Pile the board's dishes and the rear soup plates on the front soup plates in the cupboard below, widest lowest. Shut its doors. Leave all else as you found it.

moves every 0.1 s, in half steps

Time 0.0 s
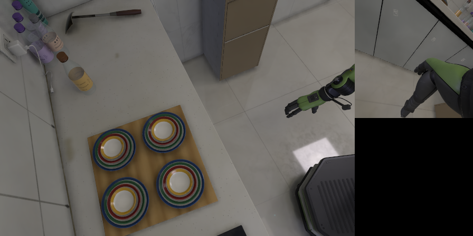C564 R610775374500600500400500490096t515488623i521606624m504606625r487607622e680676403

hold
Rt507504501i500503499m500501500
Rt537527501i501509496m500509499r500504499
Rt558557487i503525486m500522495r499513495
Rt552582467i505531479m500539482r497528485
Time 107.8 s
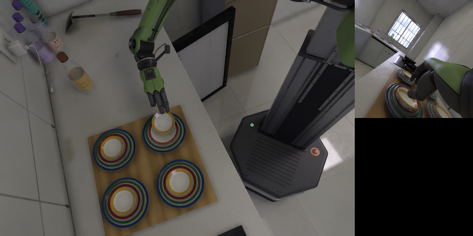C564 R464687345514584447521445419023t515527624i524565625m506566625r490540566e491608412

R500500500
hold
R497506505498504499500
R495520513494514499500
R494532519489520498500
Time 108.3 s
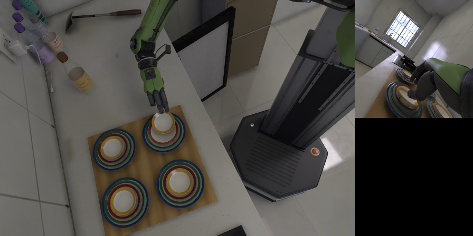C564 R463688346513583446519445419023t515527624i524565625m506566625r490540566e494611413

R493538521489524498500
R493538512491524499500
R497536498496520500500
R498530487498516499500
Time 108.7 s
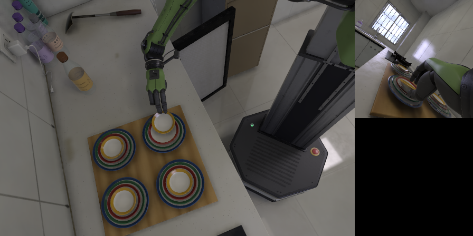C564 R462696349504579439505439421023t515527624i524565625m506566625r490540566e501621414

R501524482500512500500
R504518486500508500500
R501508494500504500500
hold
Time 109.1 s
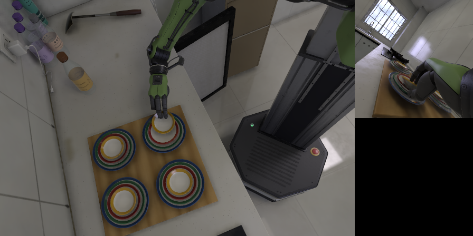C564 R462700346499579438498438421023t515527624i524565625m506566625r490540566e504625414

hold
Rt500505500i500495500m500495500
hold
Rt500505500i500495500
Rt500499500i500494500m500495500
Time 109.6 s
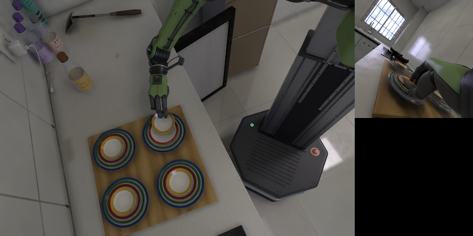C564 R462700346499579438498438421015t515531624i524561626m506561625r490540566e504625414

Rt500499500i500495500m500495500
Ri500494500
Ri500494500m500495500
Ri500494500m500495500
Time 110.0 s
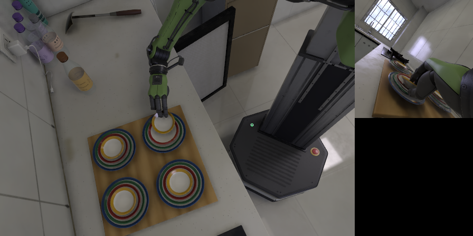C564 R462700346499579438498438421011t515530624i524555626m506557625r490540566e504625414

Ri500498499m500495500
Rt501505499i499496498m500499499
Rt502515496i498492497m500496497r500500498
Rt503527490i497489494m499491494r500500497
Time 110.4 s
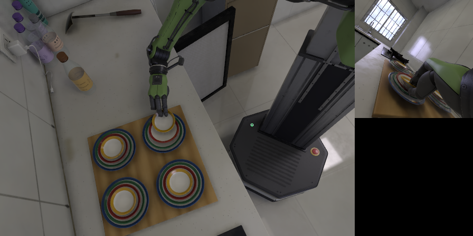C564 R462700346499579438498438421003t515532624i523548625m506552625r490540566e504625414

Rt503528488i497489494m499489494
Rt504528488i497489494m499488494r500500497
Ri497487493r500500497
Rt503521492i496487494m500491495
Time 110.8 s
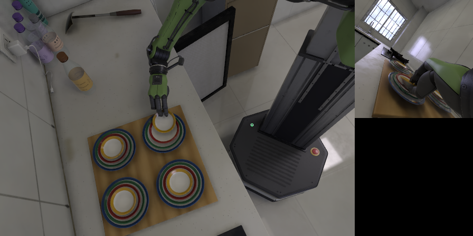C564 R462700346499579438498438421000t515536623i523549625m506550624r490540561e504625414

Rm499491495r500501497
R501496498497498501500t502520492
R502476497490490501500t502521492r500501497
R506456494481482501500
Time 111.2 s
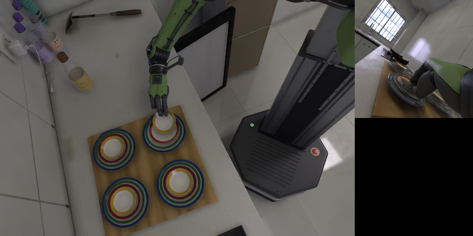C564 R462698346500577436500436423000t515536623i523549625m506550624r490541558e503625413

R523452481478480499500
R544462463479480497500t502523491m499490495r500501499
R567478448487484499500t502526489i496485493m499489494
R582492441496490500500t503529486i495483491m499487492r500501499
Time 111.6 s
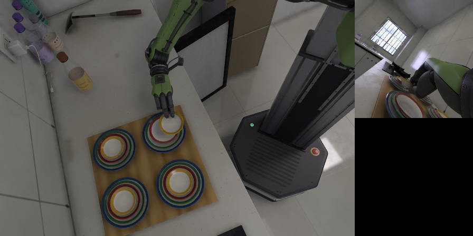C564 R471690338510567427509426433000t515536624i523549625m504550624r490542557e503625413

R589498438t503531486i495482491r500501499
R590498436m501487492
R591498434500506500500
R592500435500514500500
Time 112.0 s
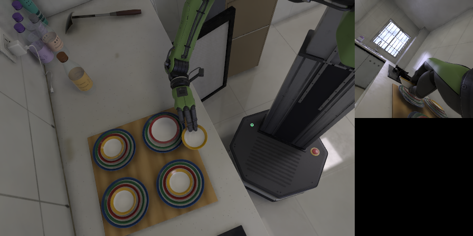C564 R490690324510567427509426434000t515536624i523548625m506550624r490543556e509626418

R591500437500522500500
R589500441500530500500
R578504448500534500500
R564508456500536500500
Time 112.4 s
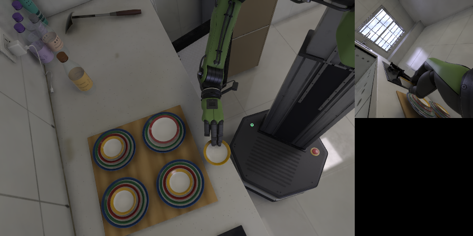C564 R508690312494567426495426433000t515536624i523548625m506550624r490543556e529637421

R554514462500538500500
R548520465500536500500
R544526468498534499500
R537526473500528500500
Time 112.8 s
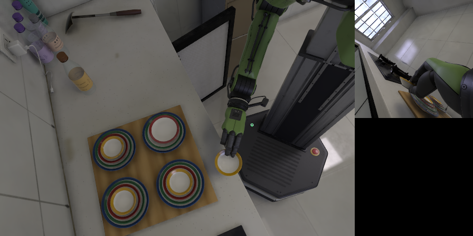C564 R517694305476567429480426436000t515536624i523548625m506550624r490543556e559649414

R521516484501514498500t502526488i495484492m499488493
R505506496501504498500t503528487i495483491m499487492
Rt501521492i496487494m499491495
hold
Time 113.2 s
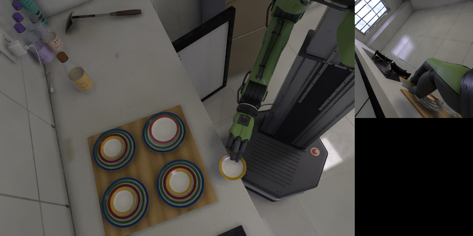C564 R520697302470567432473426439000t515536624i523548625m507550624r490543556e567651409

hold
R503502499
R503516499500502500500
R501532498500504500500
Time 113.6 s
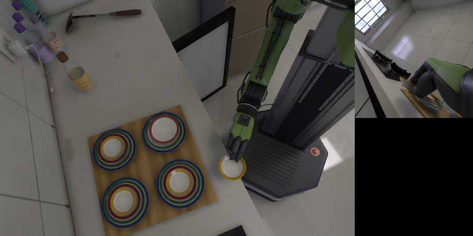C564 R521698302470567432473426439000t515536624i523548625m506550624r490543556e568651409

R500542496500504500500
R500544493500504500500
R503536499
R503526506t501516494i498490496m500493496
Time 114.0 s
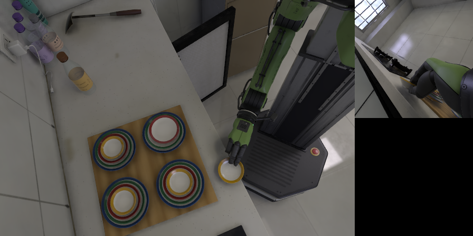C564 R521707302468567433471426440000t515536624i523548625m506550624r490543556e569654404

R503514506500500500500t500506499i499497499m500498499
Rt500499500i500501500m500501500
Rt500498500i500504501m499502500
Rt500497500i500505501m500503500
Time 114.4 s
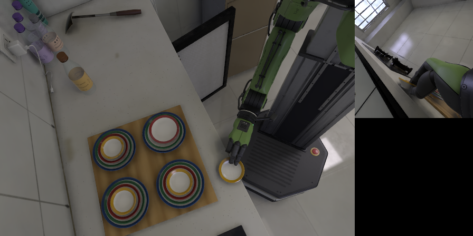C564 R521709303467567433471426440002t515533624i523548625m506552625r490543556e569654403

Rt500497500i500506501m500504500
Rt500496500i500510499m500507500r500498504
Ri501512501m500507501r500499505
Rt500499500i501511501r500499506
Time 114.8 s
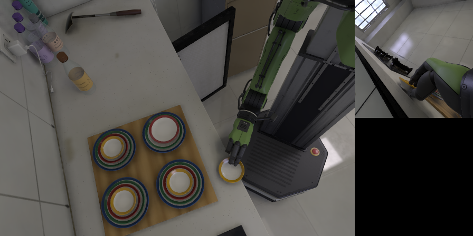C564 R521709303467567433471426440011t515529624i523553626m506557625r490542558e569654403

Ri501506500m500502500r500499506
Rm500501500r500499505
Rr500499504
hold
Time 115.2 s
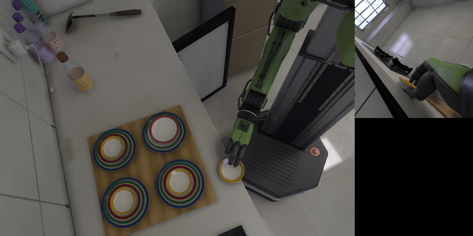C564 R521709303467567433471426440018t515528625i524561625m506561625r490541566e569654403

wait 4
R498500499
hold
hold
hold
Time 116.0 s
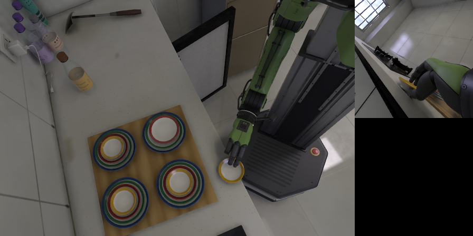C564 R521709302468567433471426440018t515528625i524561625m506561625r490540566e569654403

R507498508t500496500i500505500m500505500
R512492519503498499500
R511474525506496497500i500504500
R503454523512494495500
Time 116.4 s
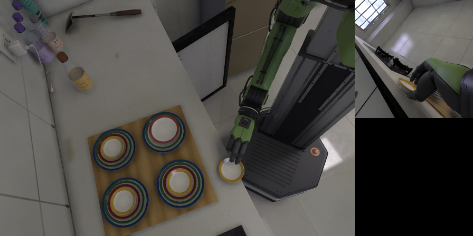C564 R522706306469569434471427438026t515525625i524566625m506566625r490540566e569651408

R482438508516488493500t500502500
R458432489518482492500t500503500
R432448470517486494500
R415466456515494495500
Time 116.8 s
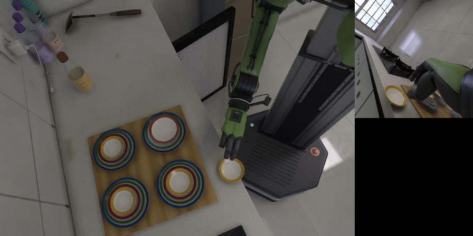C564 R515694305479578441475438426024t515527625i524566625m506566625r490540566e552647416

R409478450512504495500
R412482449511512497500
R413484447511518497500
R411486446509524496500
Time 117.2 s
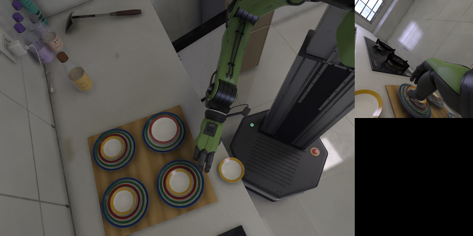C564 R495690294479584450467445423023t515527625i524566625m506566625r490540566e532650407

R413488447509526496500
R419486449509526496500
R433488457507522495500
R448490466506518497500
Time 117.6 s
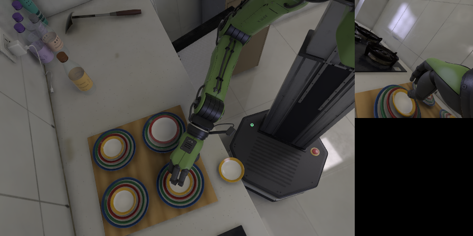C564 R478687285474588460452452427023t515527625i524566625m506566625r490540566e525656392

R470494480
hold
hold
hold
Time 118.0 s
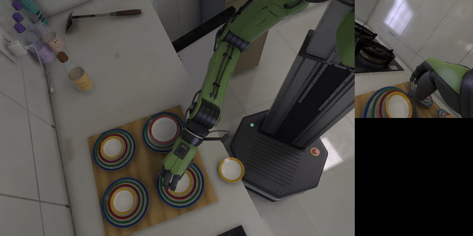C564 R474687282473588462448453428023t515527625i524566625m506566625r490540566e524657388

R493506484500502500500
R486516469500504500500
R478524455500504500500
R472528449500504500500
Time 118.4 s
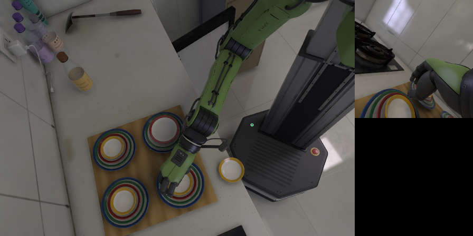C564 R471690277472588463447453429023t515527625i524566625m506566625r490540566e526660380

R476528454
R482530467
R489528482
R497526498
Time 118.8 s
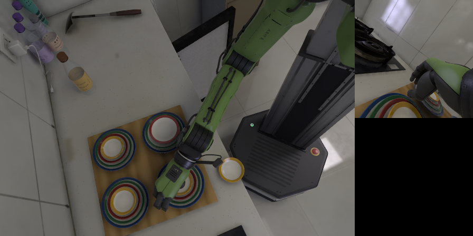C564 R467696269471588463446453430023t515527625i524566625m506566625r490540566e527662370

R504516509
R507510516
R509504517500498500500
R510506519
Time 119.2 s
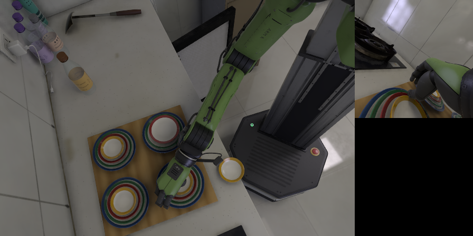C564 R468699272472588463447453430023t515528624i524566625m506566625r490540566e528662373

R509508521500498500500
R509506521t500499500
R510506519500498500500
R509502517
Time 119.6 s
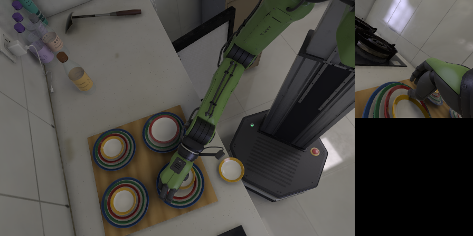C564 R470700276472588462447453429022t515529624i524566625m506566625r490540566e528662377

R507482511
R504458509499500502500t500498500
R513444526496496502500t500499500
R525444549493488505500
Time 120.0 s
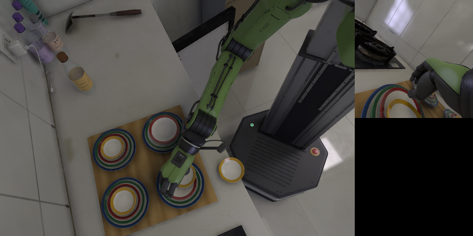C564 R472693280472588461449452429024t515527624i524566625m506566625r490540566e526659384

R534460570492478507500
R539480577493470505500
R535494568495466501500
R526498552495468501500
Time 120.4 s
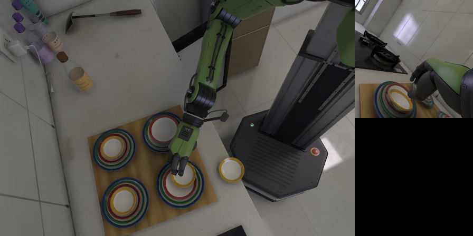C564 R479687293476585452463447424024t515527624i524566625m506566625r490540566e517644406

R514500529497480501500
hold
hold
hold
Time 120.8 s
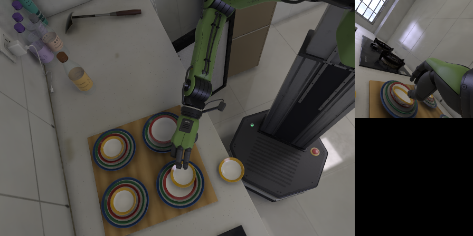C564 R481687298482584448473445421024t515527624i524566625m506566625r490540566e514639410

R503520511495494501500
R505540524489490503500
R504550521489496503500
R501548505491506504500
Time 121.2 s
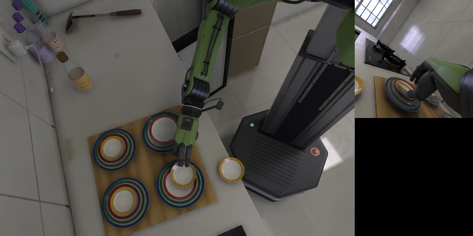C564 R482694301483580443477440423024t515527624i524566625m506566625r490540566e518641410

R500540488495510501500
R499530481497512501500
R498516487
hold
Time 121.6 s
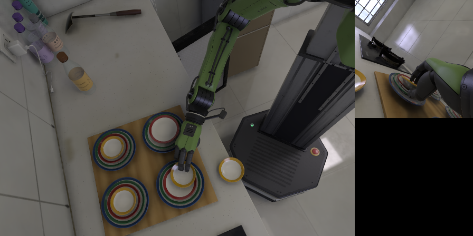C564 R482700298478578442472438427024t515527624i524566625m506566625r490540566e526649405

hold
R500500500t500504500i500496500m500495500
hold
Rt500504500i500495500m500495500
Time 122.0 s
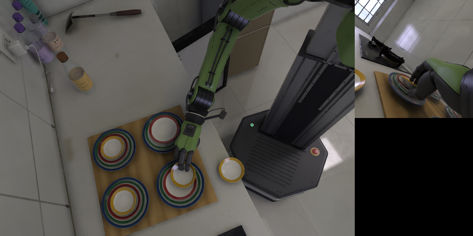C564 R482700298478578442472438427018t515530624i524563625m506563626r490540566e526649405

Rt500504500i500495500m500494500
Rt500504500i500495500m500495500
Rt500504500i500495500m500494500
Rt500504500i500495500m500494500
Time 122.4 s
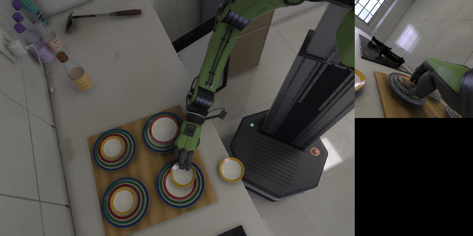C564 R482700298478578442472438427007t515534624i524557625m506556626r490540566e526649405

Rt500504500i500495500m500494500
Rt500504500i500495500
Rt500501500i500499500m500498499
Rt501513495i498494497m499493496r500500498
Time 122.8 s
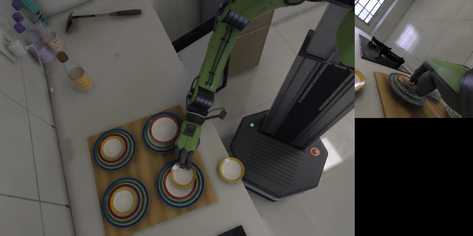C564 R482700298478578442472438427002t515536625i524553626m506552626r490540566e526649405

Rt503526488i497489494m499487492r500500497
Rt505533483i496484492m498484490
Rr500500497
Rt504532484m496483490r500500497
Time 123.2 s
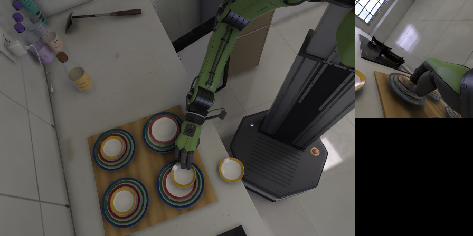C564 R482700298478578442472438427000t516539624i525552625m509551625r490540563e526649405

hold
Rr500500497
R500496500
R500478500494492503500
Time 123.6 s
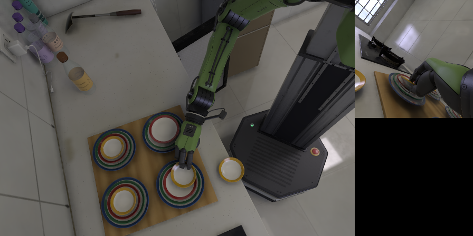C564 R482700298478578442472438427000t515539624i525552625m506552625r490541560e525649405

R503460499484482507500r500501497
R512456500478478506500
R527460502479480504500
R554474506486486504500t505532483r500501499
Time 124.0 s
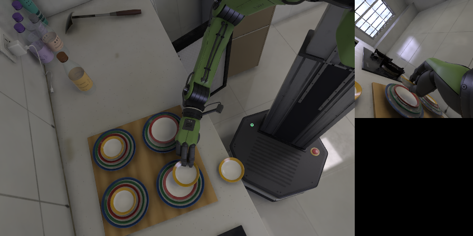C564 R484691298484569430485428433000t515539624i525552625m506552625r490541557e521645408

R581488512495492501500
R596496514497500501500
R599498516498506499500
R599502516500514500500
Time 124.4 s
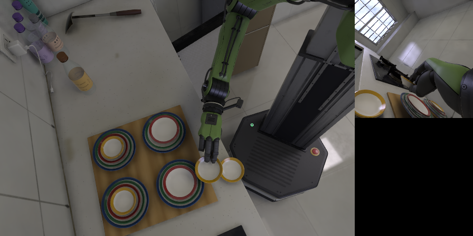C564 R501690300485567427487426435000t515539624i525552625m506552625r490542556e535646414

R593508514500520500500
R574514508500522500500
R553520505500522500500
R527516502
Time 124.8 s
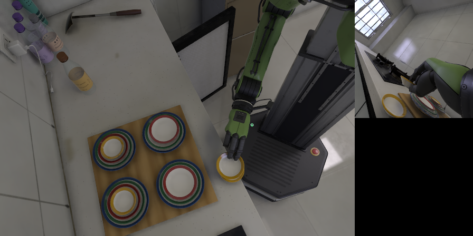C564 R520693303472567431476426438000t515539624i525552625m506552625r490542556e563649412

R506506501
hold
hold
R503516499500502500500
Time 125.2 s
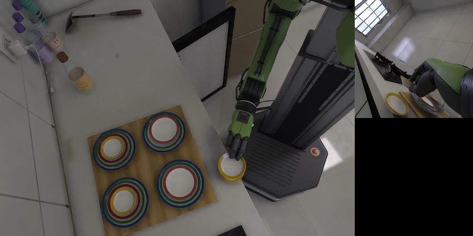C564 R520693303471567431475426438000t515539624i525552625m506552625r490542556e565649412

R504532498500506500500
R502538497
R499538495500504500500
R497534494500504500500
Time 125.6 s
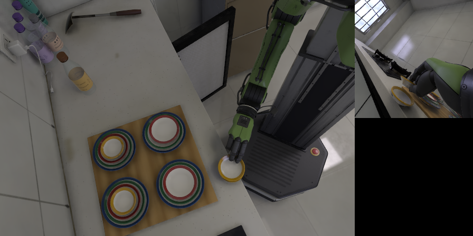C564 R521700303469567432473426439000t515539624i525552625m506552625r490542556e568652407

R498526492t504525489i496488495m499486492r500501500
R499512495500502500500t501509497i498496499m500495498r500501500
R501502498t500499500i500501500m500501500r500499500
R502500501t500498500i500502500m499502500r500499500
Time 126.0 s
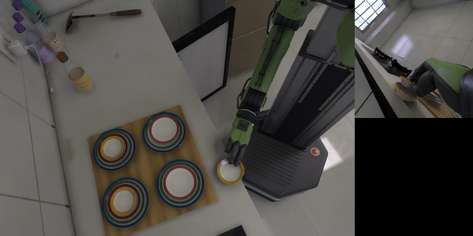C564 R520704301468567433472426440000t515538624i525552625m507552626r490543556e568654405

Rt500497499i501503499m499503499
Rt500497499i500504499m499504499
Rt500495500i499506500m500507499r500499504
Ri499506501r500498506
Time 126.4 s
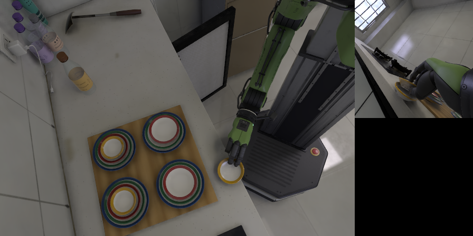C564 R520704301468567433472426440009t515533623i525557624m505557625r490542557e568654405

Rt500496501i499504501m501504500r500499508
Ri499502501
Rr500500504
Rt500501500
